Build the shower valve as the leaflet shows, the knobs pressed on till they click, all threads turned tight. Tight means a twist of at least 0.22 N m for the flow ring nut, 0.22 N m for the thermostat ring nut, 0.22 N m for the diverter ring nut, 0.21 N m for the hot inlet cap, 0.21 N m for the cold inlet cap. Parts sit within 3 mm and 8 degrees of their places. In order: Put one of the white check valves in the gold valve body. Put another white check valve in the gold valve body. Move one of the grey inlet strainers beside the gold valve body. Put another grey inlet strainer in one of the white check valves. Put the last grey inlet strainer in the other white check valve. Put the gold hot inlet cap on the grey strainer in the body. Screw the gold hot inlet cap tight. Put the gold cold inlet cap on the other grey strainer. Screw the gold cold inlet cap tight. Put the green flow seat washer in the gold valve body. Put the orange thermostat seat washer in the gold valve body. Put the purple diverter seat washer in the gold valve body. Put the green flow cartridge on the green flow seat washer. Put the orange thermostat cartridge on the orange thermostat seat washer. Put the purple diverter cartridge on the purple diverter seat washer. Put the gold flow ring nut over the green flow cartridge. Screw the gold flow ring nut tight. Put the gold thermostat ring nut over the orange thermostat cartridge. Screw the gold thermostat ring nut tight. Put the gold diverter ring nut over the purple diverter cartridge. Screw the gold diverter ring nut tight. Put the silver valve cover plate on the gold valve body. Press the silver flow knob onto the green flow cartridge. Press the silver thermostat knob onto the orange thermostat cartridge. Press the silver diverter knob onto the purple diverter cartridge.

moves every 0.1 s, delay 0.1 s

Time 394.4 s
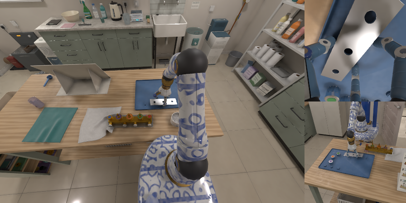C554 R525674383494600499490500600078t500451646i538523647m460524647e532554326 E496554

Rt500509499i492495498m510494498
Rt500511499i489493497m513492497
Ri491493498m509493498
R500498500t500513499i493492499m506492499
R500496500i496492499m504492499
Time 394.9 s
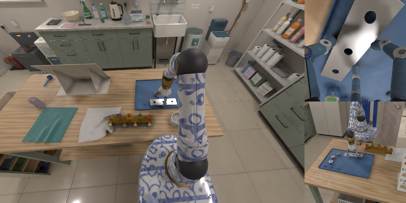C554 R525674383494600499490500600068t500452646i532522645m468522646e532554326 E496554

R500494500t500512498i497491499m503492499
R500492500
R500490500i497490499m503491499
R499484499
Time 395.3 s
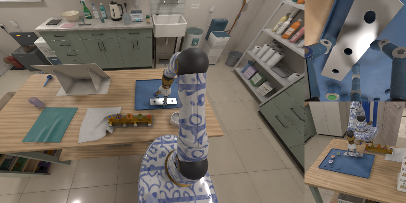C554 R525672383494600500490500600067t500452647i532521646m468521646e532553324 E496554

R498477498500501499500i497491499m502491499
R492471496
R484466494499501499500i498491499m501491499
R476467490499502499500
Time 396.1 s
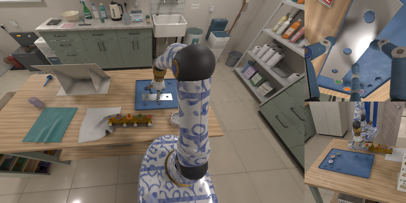C554 R510651376496600500493500600067t500451646i532520646m467520646e526543310 E496554

R459493482499502499500
R458495482
R458497482500501499500
R459498482500501499500
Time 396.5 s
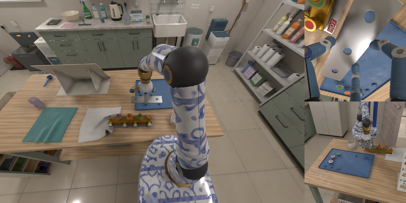C554 R489647367498600500496500600067t500451646i532520646m467520646e519542305 E496554

R458499481500501500500
R462499483500501500500
R470499487500501499500
R478499490500501500500
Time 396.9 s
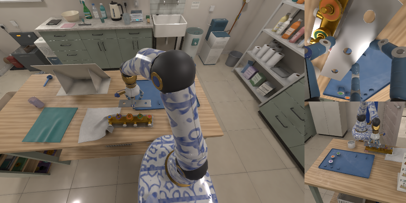C554 R471647360500600500498500600067t500451646i532520646m467520646e512544303 E496554

R485499493
R491499496
hold
hold
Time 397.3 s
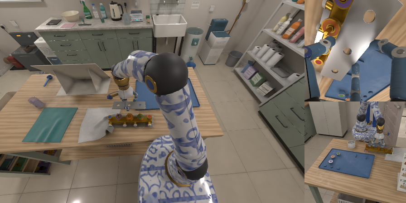C554 R465647358500600500499500600067t500451646i532520646m467520646e510544303 E496554

hold
hold
R500500495
R501500488500500499500
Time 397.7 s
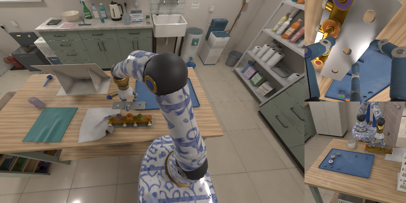C554 R465647357499600500498500600067t500451646i532520646m467520646e510544303 E496554

R501500481
R500501478500500499500
R500500481500500499500
R500500485
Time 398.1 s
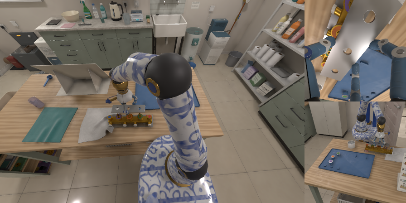C554 R465648350500600501498499600067t500451646i532520646m467520646e511542299 E496554

R500500490500500499500
R500500493
R500502497
R500504499
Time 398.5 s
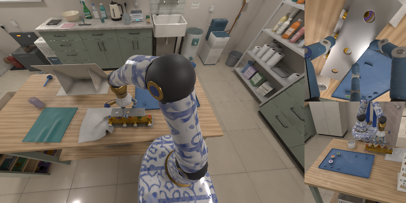C554 R465648345502600501498499600067t500451646i532520646m467520646e512541296 E496554

R500506500
R500507500
R501507500
R501508500
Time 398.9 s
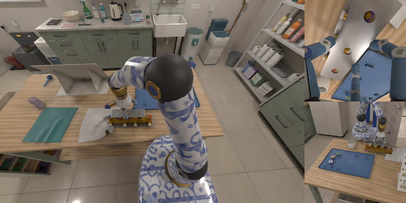C554 R465651345502600501498499600067t500451646i532520646m467520646e511542297 E496554

R500508500
R500509500
R500509500
R500507500
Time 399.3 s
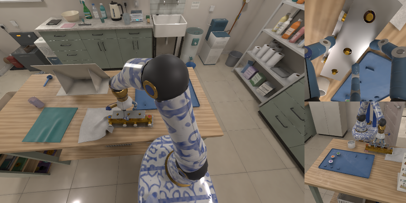C554 R465655345502600501498499600067t500451646i532520646m467520646e509543299 E496554

R500505500
R500504500
R501504500
R501504499
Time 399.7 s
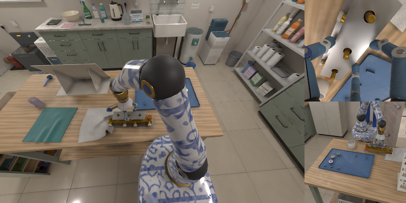C554 R465658345502600501498499600067t500451646i532520646m467520646e508544300 E496554

R500503500
R500503500
R500502500
R500502500
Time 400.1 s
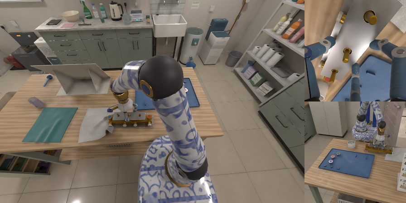C554 R465660345502600501498499600067t500451646i532520646m467520646e508544300 E496554

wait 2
Rt500510499i498495499m501496499
Rt500503500i500498500m500498500
Rt500499500i501500500m499500500
R500500500500499500500t500499500i501500500m499500500
Rt500498500i502501500m498501500
